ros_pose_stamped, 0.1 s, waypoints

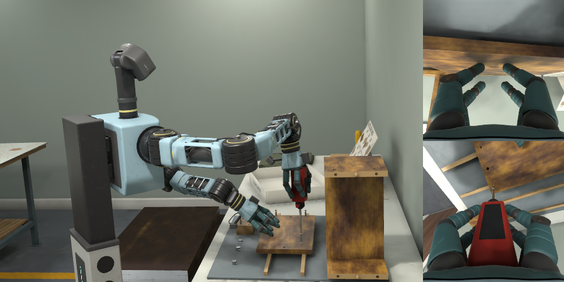R 466 -368 226, 10 -15 -98, 84 54 0, 35, tips 19 -27 129, 19 24 129, -19 25 130, -19 -25 130. L 461 -210 66, 66 -43 -62, 54 84 0, 29, tips 19 23 131, 19 -22 131, -19 -22 131, -19 22 131. Base. Camera -614 -1853 770, 45 87 -20, 88 -47 -6
right_pose: {position: {x: 0.4660, y: -0.3677, z: 0.2256}, orientation: {x: 0.478, y: 0.874, z: -0.043, w: 0.079}}
right_gripper: {position: 0.0347}
right_thumb: {thumb_x: 0.0187, thumb_y: -0.0265, thumb_z: 0.1289}
right_index: {index_x: 0.0186, index_y: 0.0244, index_z: 0.1295}
right_middle: {middle_x: -0.0186, middle_y: 0.0249, middle_z: 0.1300}
right_ring: {ring_x: -0.0186, ring_y: -0.0246, ring_z: 0.1297}
left_pose: {position: {x: 0.4608, y: -0.2105, z: 0.0660}, orientation: {x: 0.254, y: 0.864, z: -0.124, w: 0.417}}
left_gripper: {position: 0.0287}
left_thumb: {thumb_x: 0.0186, thumb_y: 0.0226, thumb_z: 0.1310}
left_index: {index_x: 0.0186, index_y: -0.0222, index_z: 0.1310}
left_middle: {middle_x: -0.0186, middle_y: -0.0224, middle_z: 0.1309}
left_ring: {ring_x: -0.0186, ring_y: 0.0225, ring_z: 0.1308}
base: {forward: 0.0000, left: 0.0000, turn_left: 0.000}

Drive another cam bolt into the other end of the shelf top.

right_pose: {position: {x: 0.4669, y: -0.3678, z: 0.2198}, orientation: {x: 0.479, y: 0.873, z: -0.046, w: 0.080}}
right_gripper: {position: 0.0198}
right_thumb: {thumb_x: 0.0186, thumb_y: 0.0043, thumb_z: 0.1151}
right_index: {index_x: 0.0186, index_y: -0.0199, index_z: 0.1014}
right_middle: {middle_x: -0.0186, middle_y: -0.0199, middle_z: 0.1020}
right_ring: {ring_x: -0.0176, ring_y: 0.0203, ring_z: 0.1017}
left_pose: {position: {x: 0.4628, y: -0.2081, z: 0.0567}, orientation: {x: 0.253, y: 0.866, z: -0.121, w: 0.414}}
left_gripper: {position: 0.0293}
left_thumb: {thumb_x: 0.0203, thumb_y: 0.0224, thumb_z: 0.1306}
left_index: {index_x: 0.0186, index_y: -0.0223, index_z: 0.1320}
left_ring: {ring_x: -0.0186, ring_y: 0.0224, ring_z: 0.1308}
base: {forward: 0.0000, left: -0.0001, turn_left: 0.000}
